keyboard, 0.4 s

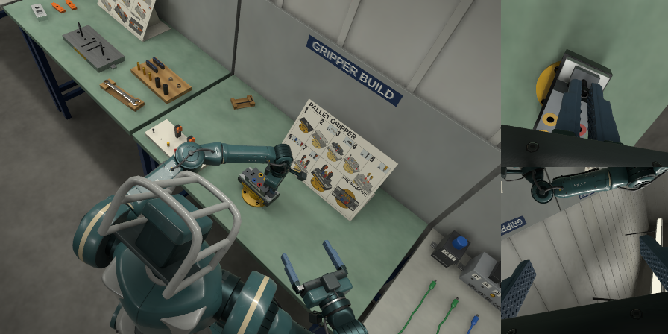R 236 830 332, -37 7 93, -93 -8 -36, 110. L 217 1127 691, 3 100 -1, -53 1 -85, 9. Base. Camera 1253, 9 82 57, 99 -11 0

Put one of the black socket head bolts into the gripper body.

L> d1 f9 x9
